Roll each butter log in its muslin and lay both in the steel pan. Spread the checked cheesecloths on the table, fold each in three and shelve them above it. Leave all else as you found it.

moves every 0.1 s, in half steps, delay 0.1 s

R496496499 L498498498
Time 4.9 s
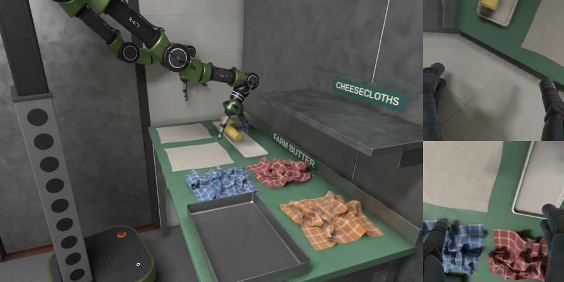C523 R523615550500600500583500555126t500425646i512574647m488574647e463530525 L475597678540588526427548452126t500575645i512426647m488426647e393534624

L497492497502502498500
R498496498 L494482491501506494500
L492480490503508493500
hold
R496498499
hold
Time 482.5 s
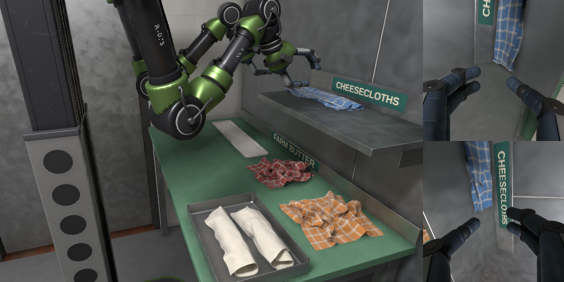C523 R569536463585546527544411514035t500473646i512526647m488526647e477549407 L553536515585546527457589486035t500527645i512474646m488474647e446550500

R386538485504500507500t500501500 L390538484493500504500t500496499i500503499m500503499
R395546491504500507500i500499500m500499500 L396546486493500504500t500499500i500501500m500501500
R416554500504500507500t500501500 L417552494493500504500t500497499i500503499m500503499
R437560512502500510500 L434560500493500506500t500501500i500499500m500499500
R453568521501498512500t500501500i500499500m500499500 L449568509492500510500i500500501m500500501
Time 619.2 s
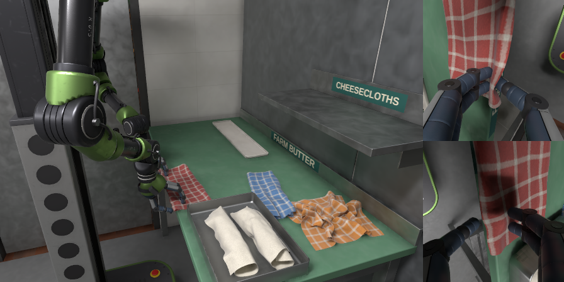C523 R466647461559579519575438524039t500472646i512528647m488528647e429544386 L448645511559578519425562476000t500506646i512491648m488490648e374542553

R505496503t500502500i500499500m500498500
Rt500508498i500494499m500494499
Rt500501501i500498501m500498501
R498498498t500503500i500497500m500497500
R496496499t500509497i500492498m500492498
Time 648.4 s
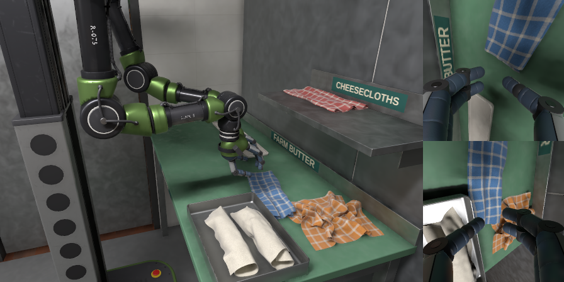C523 R533610455558579519575439525023t500480645i512520646m488520646e432551418 L537624509560578519426563476024t500521645i512480647m488480647e433547520

R541510472499500504500t500501500i500499500m500499500 L561548480t500498500i500502500m500502500
R534512478499500504500t500503499i500498499m500498499 L546556486498500502500t500497499i500503499m500503499
R529512485t500499501i500500501m500500501 L533558493t500494498i500506499m500505499
R519512492t500502500i500499500m500499500 L516554498t500501500i500501500m500500501
R512510497t500505498i500496499m500496499 L504544501m500499501
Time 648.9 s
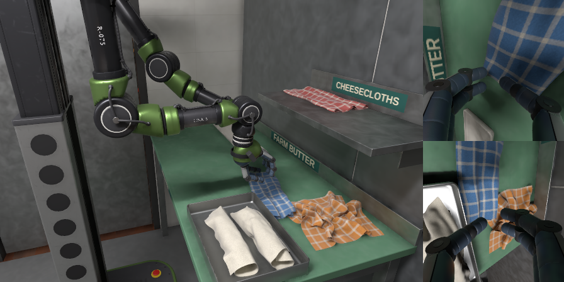C523 R541613450556581519577441525019t500482645i512518646m488518646e439551421 L549636505559579519425562476014t500516644i512484646m488484646e455537515

Rt500499500i500500501m500500501 L496528501i500498501
Rt500497501i500501501m500501501
Ri500502501
Lt500502501
hold
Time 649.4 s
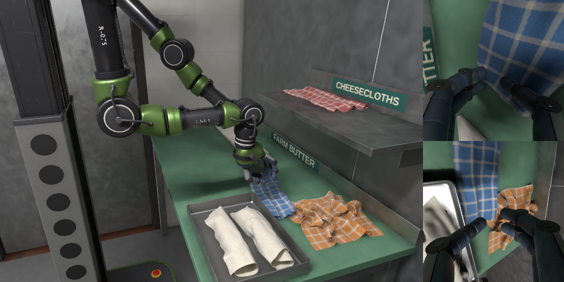C523 R542614449556581519577441525019t500481645i512518647m488518647e441551421 L549641505559579519425562475017t500517644i512482646m488483647e469525512

L495498503t500503502
hold
Lt500504502
hold
Lt500505501
hold
R498498502 Lt500506501
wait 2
Lt500506502
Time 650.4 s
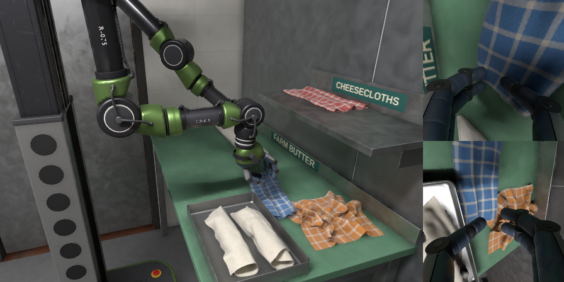C523 R542614450556581519577441525019t500481646i512518647m488518647e441551421 L549641505559579519425562475018t500518645i512482646m488483647e469526512

hold
Lt500507502
hold
R497500507 L493500506
R496500517 L487500515
R492502530 L480502529t500507502
R490504545 L469502544
R488506554 L465500553t500507502
